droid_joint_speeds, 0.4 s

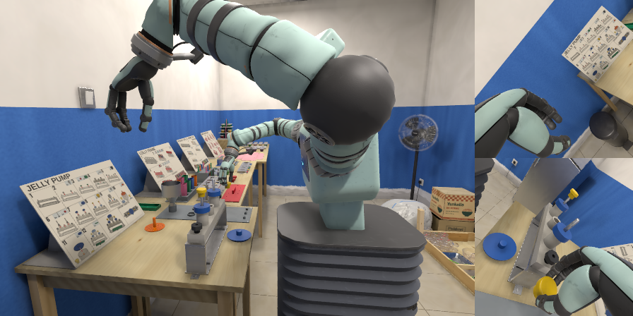R joints 53 88 -51 128 112 -54 -3, 389 -215 171, 0 -1 -100, 40 92 0, 24, tips 13 21 104, 18 57 105, 4 57 105. L joints 73 103 -30 105 132 -102 55, 436 389 447, 1 1 -100, -100 9 -1, 20, tips 12 -23 104, 17 -56 106, 3 -55 105. Torso joints 258. Base. Camera 190 802 467, 15 -97 -18, -99 -15 -2

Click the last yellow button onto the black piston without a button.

[0.85, -0.60, -0.15, -0.02, -0.16, -0.59, 1.31, 0.89, 0.000, 0.000, 0.000, 0.000, 0.000, 0.000, 0.000, 0.000, 0.000, 0.00, 0.00, 0.00, 0.00, 0.00, 0.00, 0.00, 0.76, 0.000, 0.000, 0.000, 0.000, 0.000, 0.000, 0.000, 0.000, 0.000, -0.001, 0.000, 0.000, 0.000]
